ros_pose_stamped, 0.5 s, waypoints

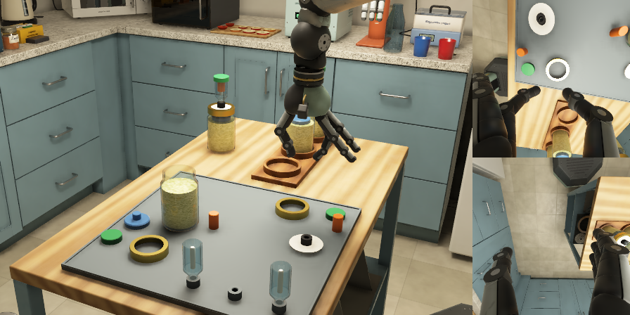R 491 -321 333, 0 0 -100, 0 100 0, 126, tips 0 -75 145, 23 74 147, 0 74 147, -23 74 147. L 530 426 158, -1 -1 -100, 100 4 -1, 35, tips 0 27 145, 23 -99 132, 0 -26 147, -23 -102 129. Base. Camera 313 1489 615, 30 -87 -40, -94 -33 1
right_pose: {position: {x: 0.4915, y: -0.3214, z: 0.3327}, orientation: {x: 0.000, y: -1.000, z: 0.000, w: 0.001}}
right_gripper: {position: 0.1261}
right_thumb: {thumb_x: 0.0000, thumb_y: -0.0753, thumb_z: 0.1451}
right_index: {index_x: 0.0230, index_y: 0.0736, index_z: 0.1467}
right_middle: {middle_x: 0.0000, middle_y: 0.0736, middle_z: 0.1467}
right_ring: {ring_x: -0.0230, ring_y: 0.0736, ring_z: 0.1467}
left_pose: {position: {x: 0.5302, y: 0.4258, z: 0.1579}, orientation: {x: 0.692, y: 0.722, z: -0.006, w: 0.001}}
left_gripper: {position: 0.0352}
left_thumb: {thumb_x: 0.0000, thumb_y: 0.0274, thumb_z: 0.1446}
left_index: {index_x: 0.0230, index_y: -0.0990, index_z: 0.1323}
left_middle: {middle_x: 0.0000, middle_y: -0.0256, middle_z: 0.1467}
left_ring: {ring_x: -0.0230, ring_y: -0.1025, ring_z: 0.1292}
base: {forward: 0.0000, left: 0.0000, turn_left: 0.000}

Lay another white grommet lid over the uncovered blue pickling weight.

right_pose: {position: {x: 0.4915, y: -0.3210, z: 0.3328}, orientation: {x: 0.000, y: -1.000, z: 0.000, w: 0.001}}
left_pose: {position: {x: 0.4924, y: 0.5402, z: 0.0939}, orientation: {x: 0.720, y: 0.693, z: -0.001, w: 0.002}}
left_gripper: {position: 0.0357}
left_thumb: {thumb_x: 0.0000, thumb_y: 0.0275, thumb_z: 0.1446}
left_index: {index_x: 0.0230, index_y: -0.1036, index_z: 0.1279}
left_middle: {middle_x: 0.0000, middle_y: -0.0260, middle_z: 0.1467}
left_ring: {ring_x: -0.0230, ring_y: -0.1026, ring_z: 0.1291}
